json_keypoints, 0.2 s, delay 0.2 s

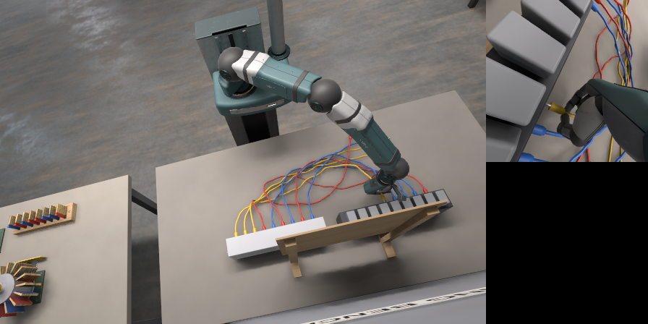R 476 473 857, 7 52 -85, -22 -83 -52, 0, tips 17 35 107, 19 51 108, 6 45 63. Base. Camera 799 75 2004, -45 -11 -89, 12 98 -18
{"arm": {"points": [467.0, 411.1, 959.1, 477.7, 481.5, 862.0, 473.3, 465.0, 851.6], "thumb": [17.2, 34.9, 106.8], "index": [19.1, 51.0, 107.9], "middle": [6.3, 44.6, 62.6]}, "base": [0.0, 0.0, 0.000]}

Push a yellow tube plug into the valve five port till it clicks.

{"arm": {"points": [474.4, 411.3, 959.6, 485.2, 482.0, 862.7, 480.9, 465.5, 852.3], "thumb": [18.5, 43.2, 103.3], "index": [21.3, 43.7, 103.4], "middle": [6.2, 44.4, 63.4]}}
